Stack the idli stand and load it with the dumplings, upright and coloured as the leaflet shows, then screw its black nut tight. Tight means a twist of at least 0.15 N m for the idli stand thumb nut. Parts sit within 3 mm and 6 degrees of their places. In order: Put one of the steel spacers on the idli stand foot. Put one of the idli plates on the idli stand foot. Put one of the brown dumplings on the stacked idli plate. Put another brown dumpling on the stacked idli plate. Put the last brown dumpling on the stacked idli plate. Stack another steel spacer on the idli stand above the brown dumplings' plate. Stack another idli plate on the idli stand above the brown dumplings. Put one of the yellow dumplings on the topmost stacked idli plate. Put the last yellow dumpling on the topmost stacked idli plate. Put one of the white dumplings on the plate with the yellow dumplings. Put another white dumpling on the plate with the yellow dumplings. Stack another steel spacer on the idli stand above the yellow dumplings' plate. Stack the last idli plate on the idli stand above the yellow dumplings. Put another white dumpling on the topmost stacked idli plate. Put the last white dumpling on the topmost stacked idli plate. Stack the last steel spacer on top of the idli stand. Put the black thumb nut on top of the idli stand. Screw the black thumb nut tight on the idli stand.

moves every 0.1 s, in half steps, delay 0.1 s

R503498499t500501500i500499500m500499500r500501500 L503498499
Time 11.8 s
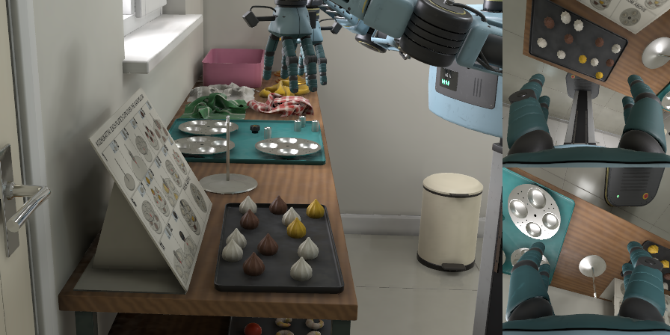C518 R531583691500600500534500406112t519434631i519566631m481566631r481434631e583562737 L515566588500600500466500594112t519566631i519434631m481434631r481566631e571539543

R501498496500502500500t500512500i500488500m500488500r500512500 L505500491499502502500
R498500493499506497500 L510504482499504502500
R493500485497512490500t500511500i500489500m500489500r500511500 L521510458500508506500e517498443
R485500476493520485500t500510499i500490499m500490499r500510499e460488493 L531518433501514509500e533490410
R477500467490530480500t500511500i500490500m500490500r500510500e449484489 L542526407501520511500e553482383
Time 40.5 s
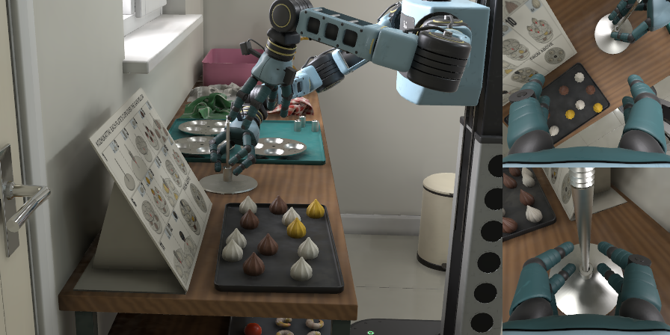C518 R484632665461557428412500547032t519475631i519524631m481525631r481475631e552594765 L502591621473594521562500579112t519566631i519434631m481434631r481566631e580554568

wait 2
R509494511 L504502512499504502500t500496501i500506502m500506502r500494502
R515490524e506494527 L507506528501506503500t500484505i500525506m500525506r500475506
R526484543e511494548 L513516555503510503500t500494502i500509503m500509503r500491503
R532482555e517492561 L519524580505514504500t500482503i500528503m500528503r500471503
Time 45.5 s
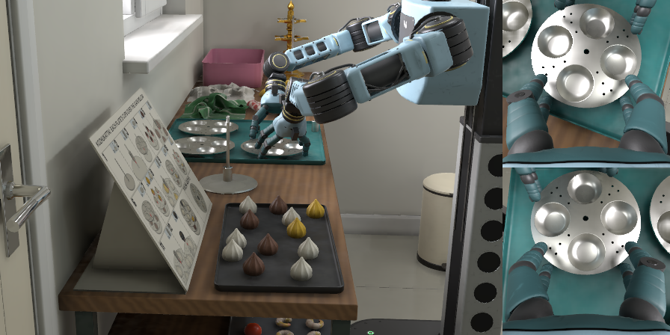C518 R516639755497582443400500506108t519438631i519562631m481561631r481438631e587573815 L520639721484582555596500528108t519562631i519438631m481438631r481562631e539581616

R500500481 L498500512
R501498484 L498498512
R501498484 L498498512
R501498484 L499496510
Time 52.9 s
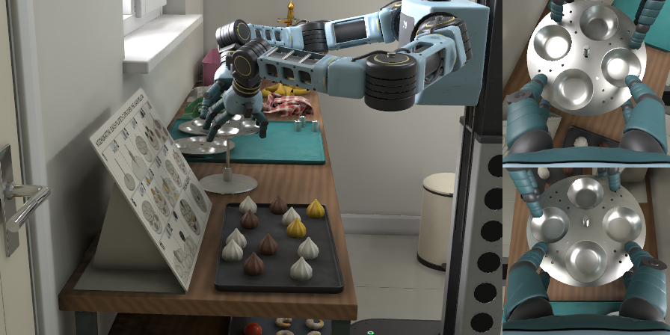C518 R486608680497582443400500505108t519438631i519562631m481562631r481438631e542572766 L489609652483582555595500530108t519562631i519438631m481438631r481562631e562565578

R506588496500502500500t499500500 L502584507
R506584496 L504582508
R506572496 L504568508
R505556498t500498500i500501500m500492503r500505502 L504552508t500502500i500498500m500506502r500499501
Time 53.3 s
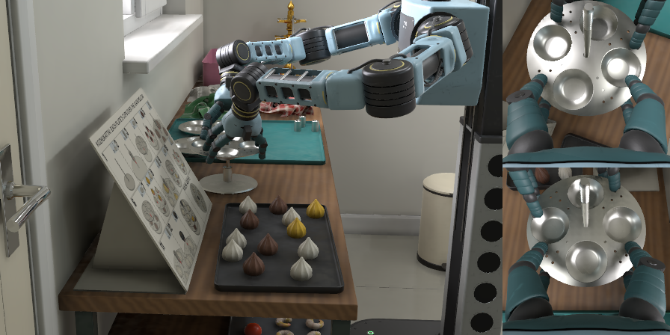C518 R486621680497582442400500506108t519438631i519562631m481562631r481438631e543577765 L489622652484582555596499529108t519562631i519438631m481438631r481562631e561569579

R505538498t500497500m500493503 L504536506m500505502
R504528499t500495500i500504500m500495503r500503502 L505526504t500503500i500497500m500503503r500501501
R504520501t500496500i500504500m500496503r500502503 L504518501m500502502r500501501
R503514503t500497500i500504500r500502502 L504512499i500498500m500502502r500502501
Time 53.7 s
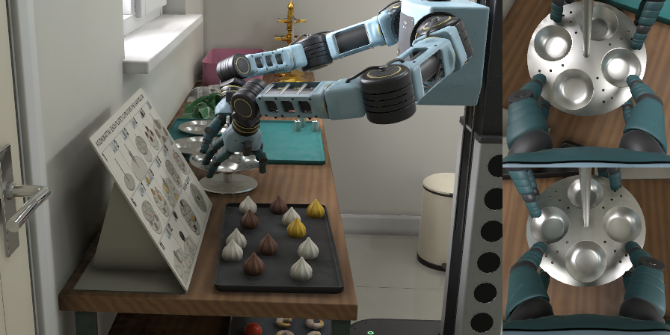C518 R486629680497582442400500506112t519435631i519563631m481563632r481437631e544580764 L489629652483582555596500529112t519564631i519436631m481437631r481563631e561571579

R503510503t500499500i500501500m500496502r500502502 L504510501
R503508503t500501500 L504508501m500502501r500501500
R503508503m500497501r500502501 L504508501m500501501
R504508501m500498501 L504508501r500501499
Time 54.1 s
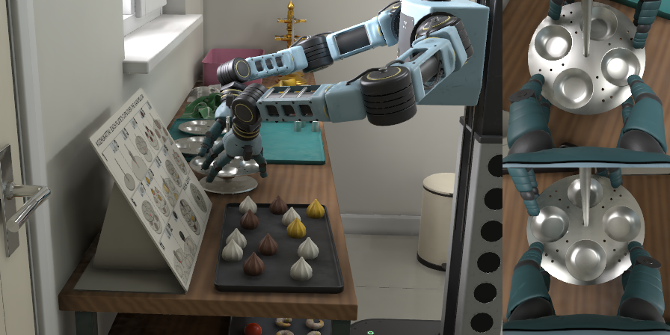C518 R486631681497582443400500506112t519432631i519567631m481563633r481435632e545581764 L490631652483582555596500529112t519566631i519434631m481437632r481565632e562572579

R504508501m500498500r500502500 L504508501m500501500
R503506503m500499500 L504506501m500501500
R504504508r500501500 L504502495m500500499
R504500514m500499500 L506500489
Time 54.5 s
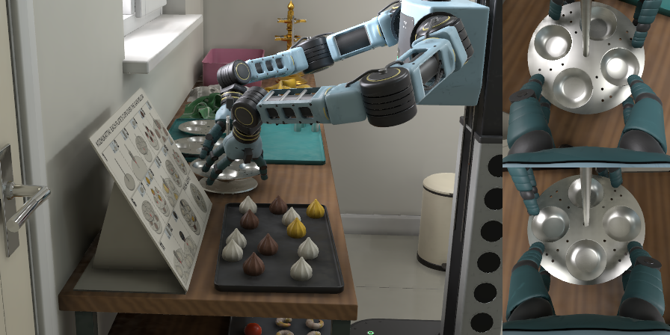C518 R486633681497582443400500506112t519434631i519566632m481564632r481436632e545582764 L490633652483582555596500529112t519566631i519434631m481436632r481566631e562572579

R506492521m500500499 L508492482m500499500
R506484527m500502499r500498499 L510484478m500498499
R505464529m500503499 L508466475
R504450527 L508450477
